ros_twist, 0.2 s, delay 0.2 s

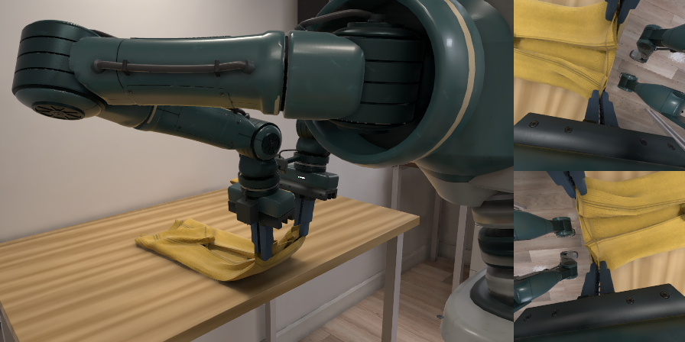R 337 19 883, 4 15 -99, 98 16 7, 4. L 312 143 881, 9 -12 -99, -99 -15 -8, 4. Base. Camera -186 579 1186, 74 -63 -23, -65 -76 -2

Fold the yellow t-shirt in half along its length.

right_twist: {linear: {x: 0.070, y: 0.011, z: 0.093}, angular: {x: -0.01, y: 0.01, z: 0.00}}
right_gripper: {position: 0.005}
left_twist: {linear: {x: 0.069, y: 0.013, z: 0.096}, angular: {x: -0.01, y: 0.02, z: 0.00}}
left_gripper: {position: 0.005}
cmd_vel: {linear: {x: 0.000, y: 0.000}, angular: {z: 0.00}}
